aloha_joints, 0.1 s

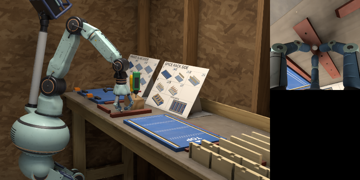R joints 48 9 117 11 47 -85, 263 -295 34, 1 -1 -100, 86 51 0, 24, tips 0 -20 133, 17 10 133, -17 10 132. Torso joints 162. Base. Camera -621 -2127 548, 46 87 -19, 88 -47 0
[0.832, 0.149, 2.046, 0.198, 0.812, -1.488, 0.17, 0.000, -0.020, 0.133, 0.017, 0.010, 0.133, -0.017, 0.010, 0.132, 0.162, 0.000, 0.000, 0.000]

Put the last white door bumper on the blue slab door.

[0.827, 0.172, 2.061, 0.205, 0.774, -1.493, 0.17, 0.000, -0.020, 0.133, 0.017, 0.010, 0.132, -0.018, 0.010, 0.132, 0.162, 0.000, 0.000, 0.000]
